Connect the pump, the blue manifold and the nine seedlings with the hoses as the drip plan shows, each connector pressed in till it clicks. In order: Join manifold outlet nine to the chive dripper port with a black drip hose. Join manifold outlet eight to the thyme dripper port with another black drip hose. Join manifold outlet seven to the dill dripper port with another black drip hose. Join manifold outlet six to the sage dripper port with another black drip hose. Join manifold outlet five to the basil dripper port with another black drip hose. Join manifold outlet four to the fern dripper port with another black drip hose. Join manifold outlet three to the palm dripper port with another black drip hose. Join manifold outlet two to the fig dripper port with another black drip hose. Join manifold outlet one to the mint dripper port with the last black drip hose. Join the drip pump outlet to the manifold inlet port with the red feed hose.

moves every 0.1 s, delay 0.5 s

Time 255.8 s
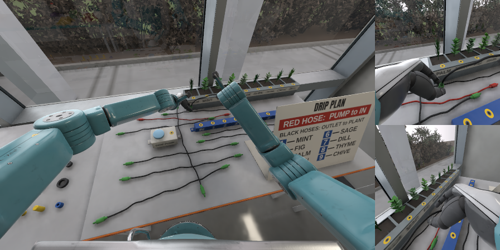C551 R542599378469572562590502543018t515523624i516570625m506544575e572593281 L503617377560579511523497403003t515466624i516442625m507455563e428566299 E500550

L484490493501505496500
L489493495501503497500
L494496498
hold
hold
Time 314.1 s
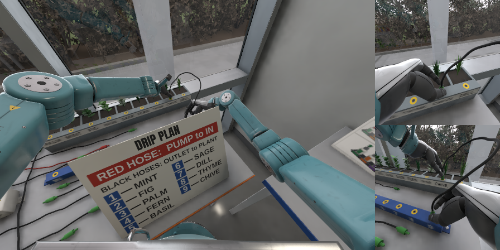C551 R502623364442577473454497589008t515530625i516563625m506544574e565585289 L476610396552580531552498415008t516469624i516437625m507456572e426546304 E500550

R505453498500503493500 L481485494497510504500
R502456496501503491500 L479494493497513505500e485491493
R501460495501503490500 L478502493497514505500
R500472496501502492500 L483504495498511504500
R500488498 L492503498
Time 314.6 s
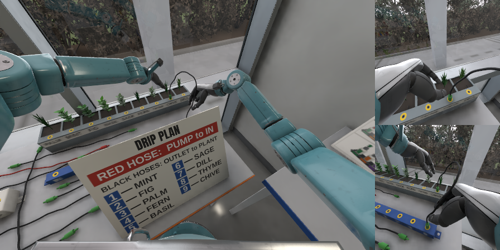C551 R506602366446580475456499590010t515529625i515564625m506544574e572578293 L469594393551582526548498412010t515471624i516436625m507456574e416534302 E500550

hold
hold
hold
hold
hold
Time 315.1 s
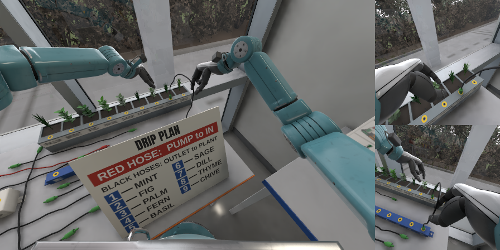C551 R508581365457588479461503592010t515529625i515564625m506544574e575567298 L459591389548587512529497404010t515471624i516435625m507456574e408531298 E500550

R499501500
hold
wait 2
B497502503
B491507510
B482514519
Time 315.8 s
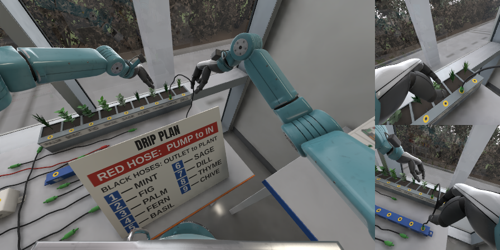C551 R508580364458588478461504592010t515529625i515564625m506544574e575567298 L458591389548587511528497404010t515471624i516435625m507456574e407531298 E500550

B473520529
B465525538
B459529544
R499499499 B454532549
B450534554
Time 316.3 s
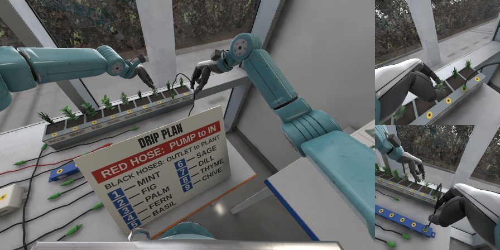C551 R508581364457588478461504592010t515529625i515564625m506544574e576567297 L458591389548587511528497404010t515471624i516435625m507456574e408531299 E500550

Ri501494499 B447536557
Ri502489498 L497497495 B447536558
Ri500497500 B448536556
B451534553
B455531548
